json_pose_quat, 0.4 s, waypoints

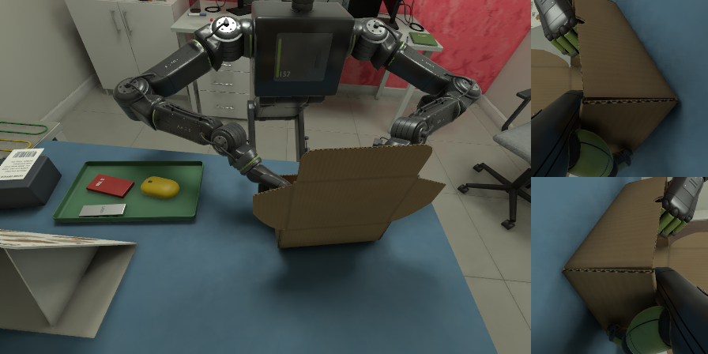R 526 -119 830, 67 -1 -74, 5 100 4, 5, tips 15 38 123, 21 58 125, 4 59 125, -13 60 122, -27 60 110. L 525 122 830, 66 5 -75, -10 99 -3, 6, tips 16 -36 123, 21 -57 124, 4 -59 124, -12 -60 122, -27 -61 109. Base. Camera 883 -204 1367, -68 10 -73, 10 99 4
{"right": {"position": [0.526, -0.119, 0.830], "rotation": [0.357, 0.031, 0.933, 0.008], "gripper": 0.005, "thumb": [0.015, 0.038, 0.123], "index": [0.021, 0.058, 0.125], "middle": [0.004, 0.059, 0.125], "ring": [-0.013, 0.060, 0.122], "little": [-0.027, 0.060, 0.110]}, "left": {"position": [0.525, 0.122, 0.830], "rotation": [0.356, -0.053, 0.933, 0.005], "gripper": 0.006, "thumb": [0.016, -0.036, 0.123], "index": [0.021, -0.057, 0.124], "middle": [0.004, -0.059, 0.124], "ring": [-0.012, -0.060, 0.122], "little": [-0.027, -0.061, 0.109]}, "base": [0.000, 0.000, 0.000]}

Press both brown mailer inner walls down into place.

{"right": {"position": [0.531, -0.118, 0.830], "rotation": [0.347, 0.021, 0.938, 0.015], "gripper": 0.000, "thumb": [0.015, 0.044, 0.121], "index": [0.021, 0.054, 0.123], "middle": [0.004, 0.057, 0.124], "ring": [-0.013, 0.058, 0.122], "little": [-0.027, 0.058, 0.110]}, "left": {"position": [0.531, 0.123, 0.830], "rotation": [0.345, -0.039, 0.938, -0.006], "gripper": 0.000, "thumb": [0.016, -0.041, 0.122], "index": [0.021, -0.054, 0.124], "middle": [0.004, -0.056, 0.123], "ring": [-0.012, -0.058, 0.121], "little": [-0.028, -0.059, 0.109]}}
